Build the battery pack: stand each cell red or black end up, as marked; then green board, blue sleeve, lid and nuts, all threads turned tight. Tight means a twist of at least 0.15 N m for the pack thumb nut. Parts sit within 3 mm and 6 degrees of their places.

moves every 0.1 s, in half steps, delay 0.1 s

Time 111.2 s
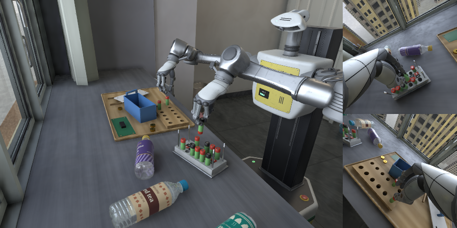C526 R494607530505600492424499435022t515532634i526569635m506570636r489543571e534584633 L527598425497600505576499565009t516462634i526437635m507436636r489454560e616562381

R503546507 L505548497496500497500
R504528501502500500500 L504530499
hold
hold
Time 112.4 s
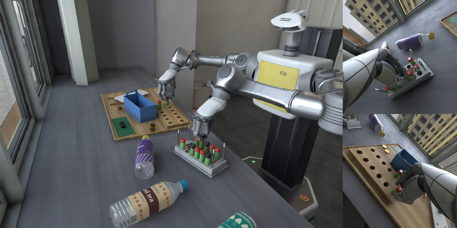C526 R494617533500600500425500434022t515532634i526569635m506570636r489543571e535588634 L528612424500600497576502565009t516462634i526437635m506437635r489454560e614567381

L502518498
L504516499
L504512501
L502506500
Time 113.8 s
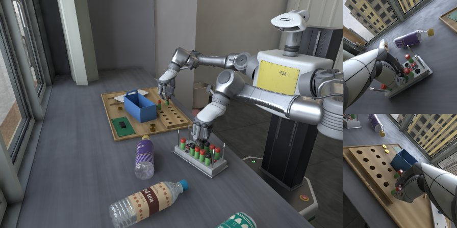C526 R494617533500600500425500434012t516535634i526563635m506564636r489543571e535588634 L528617424500600497576502565013t516464634i526435636m506435636r489454560e614571380

Rt501509498i499499499m500497499r500500499 Lt499504500r500502505
Rt501510497i499499499r500500497 Lm501497500r500503507
Rt501508498i499497499m500496499 Lr500503507
R502486498t500507498m500496498r500500497 L502488500r500501506
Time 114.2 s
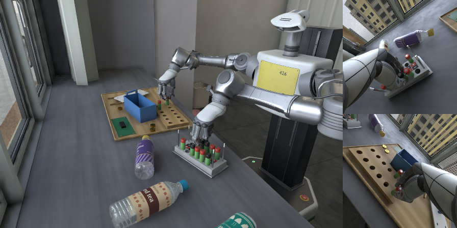C526 R494617533500600500425500434010t516537634i525563635m506564636r489543569e535588634 L528617424500600497576502565022t515468635i526431636m507430636r489456566e614571380

R502468498t500507498i500496499m500495498r500500497 L502468500502500502500
R502448490493500495500t500507498r500500497 L501450506509500506500
R504436478480502488500 L497442518520502512500r500500501
R504434470473504482500t500507498r500501497 L493440523527504518500e522486490
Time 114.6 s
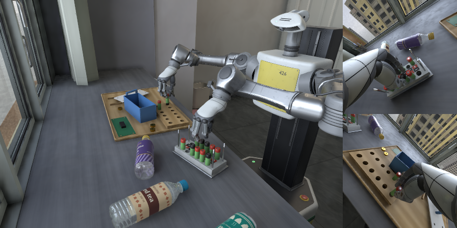C526 R494612532502600498425500434010t516537634i526563635m507564635r489543566e534585633 L528611424498600500576501565022t515469635i526430636m507430636r489457570e615568380

R503438466469504480500t500507498 L493442525529504520500r500500501
R503440464470504478500t500508498m500495498r500501497 L493444525530504522500
R503444464470504478500t500508498r500501498e485520483 L493446525532504523500
R505444464467504479500t500509497i499496498r500501498e487522483 L493446525532504523500
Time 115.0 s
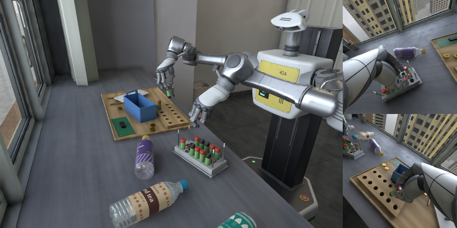C526 R495598524516596477423498437010t516537634i526563635m507564635r489544563e532584631 L525599431485597520578499563022t515469635i526430636m507430636r489457571e620566378

R505444464467504479500t500510497i499495498m500494497r500501499e486522479 L493446527531504520500
R505442466469504480500t500510497r500502499 L491446527531504520500
R503444464470506478500t500510497 L491448527533504521500
R503448464470506478500t500510497 L493450525530504522500
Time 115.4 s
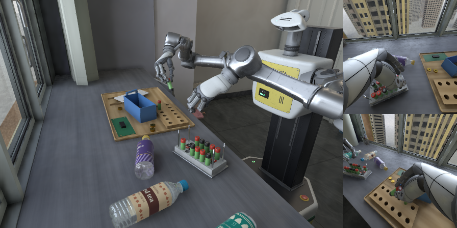C526 R496586516529584455420496440010t516537634i526562635m507564635r489546561e529588627 L522587438471586542580497560022t515469635i526430636m507430636r489457571e624568376

R505446464467504479500t500510497 L493448527530504522500
R507446465467504479500t500510497 L492448529530504522500
R505446464469504480500t500510497 L490450529533504521500
R505446462469504480500t500510497 L491450527533504521500
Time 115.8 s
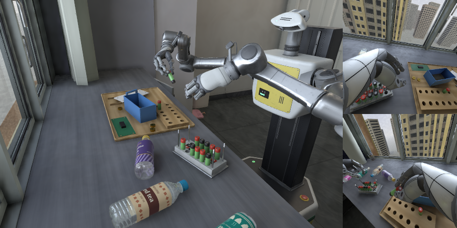C526 R497574507540566436417496444010t516537634i526562635m507564635r489547560e526593623 L520575444461569561582497557022t515469635i526430636m507430636r489457571e625574375

R505448462467504479500t500510497 L491448527530504522500
R507448463468506477500t500510497i499496499 L490450529530504522500
R507446463468506477500t500510497 L490450531532504523500
R508446461467504479500t500510497 L490450529533504521500e477546514
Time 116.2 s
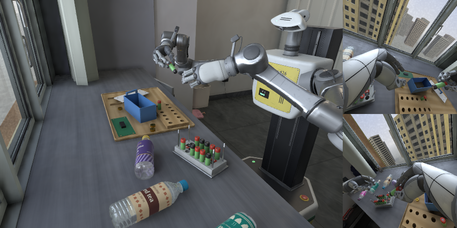C526 R498562499546543422415497447010t516537634i526563635m507564635r489547560e523598616 L517564451454547575584497554022t515469635i526430636m507430636r489457571e623581376

R508448461467504479500t500510497 L490452529531504520500
R507450463469504480500t500510497 L488450530530504522500
R507448463469504480500t500510497 L488452530530504522500
R510458461475504483500t500510497 L484456538529504520500
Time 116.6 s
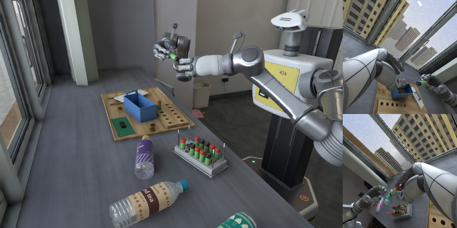C526 R499550490549517414413498450010t516537634i526563635m507564635r489547560e520604607 L514552458451521585586498550022t515469635i526430636m507430636r489457571e617591380

R515474464484502489500t500510497 L480464549526504515500
R515486476491502494500t500510497 L477474553518502512500
R508494489t500510497 L479486545
Rt500510497 L488496528
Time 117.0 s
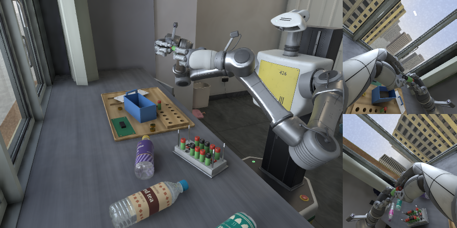C526 R501543483548501412412500452010t516537634i526563635m507564635r489547560e518608598 L509544467452501588588499548022t515469635i526430636m507430636r489457571e605602390

Rt500510497 L496498511
Rt500510497
Rt500510497
Rt500510497m499494497
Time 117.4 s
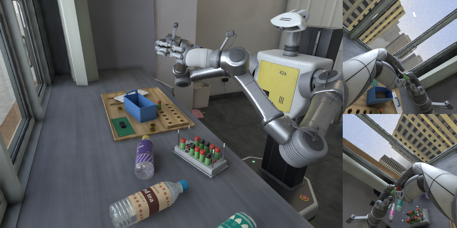C526 R501543482548500412412500452010t516537634i526563635m507564635r489547560e518609597 L507543471452500588588500548022t515469635i526430636m507430636r489457571e601603393

Rt500510497 Lt501495500i499504500m500504500
Rt500510497 Lt501494500i499506500m500506500
Rt500510497 Lt501494500i500506500m500506500
Rt500510497 Li500506500
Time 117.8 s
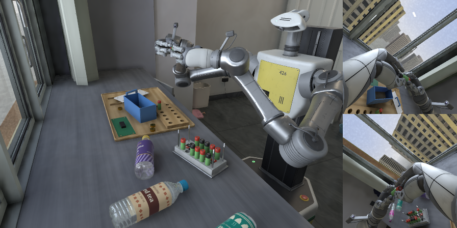C526 R501543482548500412412500452009t516537634i526562635m506563635r489547560e518609597 L507543471452500588588500548015t516465635i525434636m507434636r489457571e601603393

Rt500510497 Lt500500499i500506500m500501499
Rt500510497 L504498501i500506500
Rt500510497 Li500506499
Rt500510497 Lt501493499i499501499m500504499r500500499
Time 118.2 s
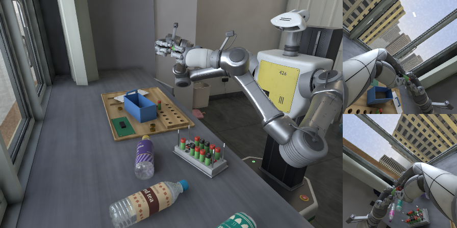C526 R501543482548500412412500452009t516537634i526562635m506563635r489547560e518609598 L507543471452500588588500548012t516465634i526440636m507434636r489457571e601603393

Rt500510497 Lt501488497i499501498m499506498r500500497
Rt500510497 Lt501489498i499501499
Rt500510497 Lt501491498i499503499r500500497
Rt500510497m500495498 Lt500492498m500507497r500500497
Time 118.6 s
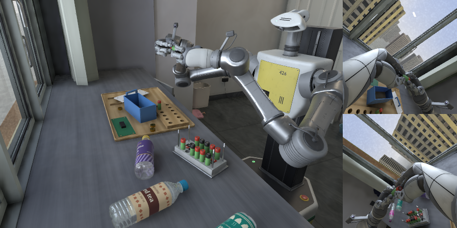C526 R501543482548500412412500452009t516537634i526562635m506563635r489547560e518609598 L507543471452500588588500548008t516462634i525441635m506435636r489457568e601603393

Rt500510497 Lt500492498r500500497
Rt499510497 Lt500492498r500500497
Rt499510497 Lt500492497r500499497
Rt500505499i499498499m500497499 Lt500492497i500502499r500499497
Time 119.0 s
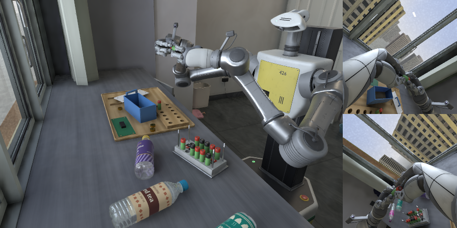C526 R501543482548500412412500452009t516537634i526562635m506563635r489547560e518609598 L507543471452500588588500548008t516463634i525442635m507435636r489457565e601603393

Rt500501500i500499500m500499500 Lt500492497
R502498500t500499500i500501500m500501500 Lt500492498r500499498
Lt500492498
Rt500499500i500501500m500501500 Lt500492498r500498499
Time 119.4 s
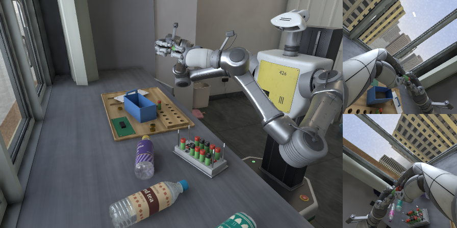C526 R501543483548500412412500452012t516535634i526563635m506564635r489547560e518609598 L507543471452500588588500548008t516463634i526442635m507435636r489455562e601603393

Ri500502500m500501500 Lt500492498
Rt500497500i500504500m500504500 Lt500492498
Lt500492498
Ri500503500r500499501 Lt500492498
Ri500502500r500498505 Lt499492498
